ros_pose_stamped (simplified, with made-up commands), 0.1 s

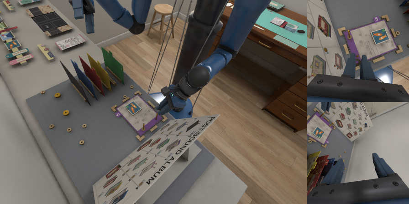R 450 -158 363, 47 77 -44, 39 28 88, 75. L 358 187 103, 44 -25 -86, -49 -87 0, 17. Base. Camera 651 390 670, -43 -37 -82, -74 67 8
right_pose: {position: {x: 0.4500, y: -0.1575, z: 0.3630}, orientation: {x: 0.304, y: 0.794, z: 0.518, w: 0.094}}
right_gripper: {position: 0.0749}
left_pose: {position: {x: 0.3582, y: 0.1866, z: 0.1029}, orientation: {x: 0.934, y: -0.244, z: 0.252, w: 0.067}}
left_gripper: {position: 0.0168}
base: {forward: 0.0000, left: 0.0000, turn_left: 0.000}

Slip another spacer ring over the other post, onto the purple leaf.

right_pose: {position: {x: 0.4502, y: -0.1577, z: 0.3630}, orientation: {x: 0.304, y: 0.793, z: 0.519, w: 0.094}}
left_pose: {position: {x: 0.3596, y: 0.1864, z: 0.1026}, orientation: {x: 0.934, y: -0.244, z: 0.252, w: 0.067}}
left_gripper: {position: 0.0076}
base: {forward: -0.0002, left: 0.0000, turn_left: 0.000}
